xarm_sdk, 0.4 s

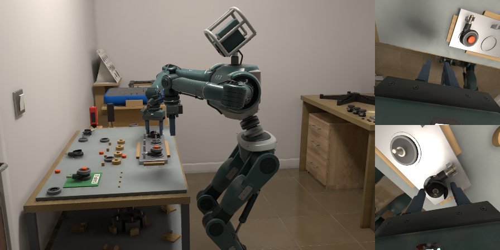R 432 -89 63, -1 0 -100, 92 -39 -1, 63. L 360 310 172, -1 -1 -100, 0 -100 1, 31. Base. Camera 448 1873 585, -9 -97 -24, -99 10 -2
right.set_servo_cartesian([432.0, -89.4, 63.1, -179.7, 0.1, 66.8])
right.set_gripper_position(484)
left.set_servo_cartesian([360.1, 310.3, 172.0, 179.6, 0.8, 0.0])
left.set_gripper_position(238)
base.move(0.0, 0.0, 0.0)

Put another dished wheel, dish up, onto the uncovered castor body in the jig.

right.set_servo_cartesian([458.5, -93.7, 116.1, -179.6, -2.5, 60.5])
right.set_gripper_position(507)
left.set_servo_cartesian([359.9, 310.6, 172.0, 179.6, 0.8, 0.0])
